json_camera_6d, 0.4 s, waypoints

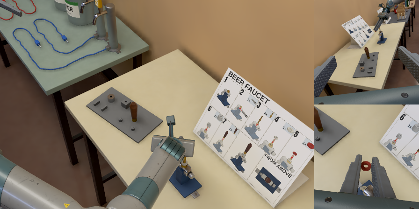R 65 120 1328, 12 -5 99, 99 12 -11, 21. L -579 -313 1492, 87 45 -20, -48 70 -53, 128. Base. Camera 1209, 0 -68 -73
{"right": {"position": [0.065, 0.120, 1.328], "rotation": [0.117, -0.991, -0.067, 0.986, 0.124, -0.109], "gripper": 0.021}, "left": {"position": [-0.579, -0.313, 1.492], "rotation": [0.095, -0.557, -0.825, -0.482, 0.700, -0.528], "gripper": 0.128}, "base": [0.000, 0.000, 0.000]}

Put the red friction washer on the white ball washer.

{"right": {"position": [0.092, 0.152, 1.270], "rotation": [0.162, -0.986, -0.024, 0.975, 0.164, -0.150], "gripper": 0.017}, "left": {"position": [-0.579, -0.313, 1.492], "rotation": [0.095, -0.556, -0.826, -0.481, 0.700, -0.527], "gripper": 0.128}, "base": [0.000, 0.000, 0.000]}
